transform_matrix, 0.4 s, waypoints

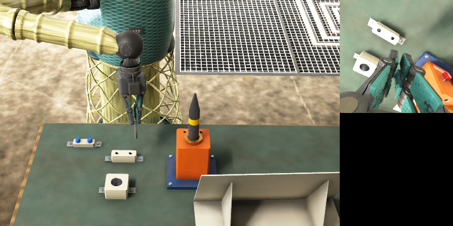R 706 -78 173, 20 0 -98, -5 100 -1, 7. Base. Camera 1971 -217 1201, -77 15 -62, 19 98 0
matrix: -0.978 -0.050 0.204 0.706 -0.050 0.999 0.003 -0.078 -0.204 -0.007 -0.979 0.173; gripper: 0.007
base: 0.000 0.000 0.000

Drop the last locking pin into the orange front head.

matrix: -0.977 -0.050 0.208 0.751 -0.050 0.999 0.005 0.060 -0.209 -0.005 -0.978 0.228; gripper: 0.000
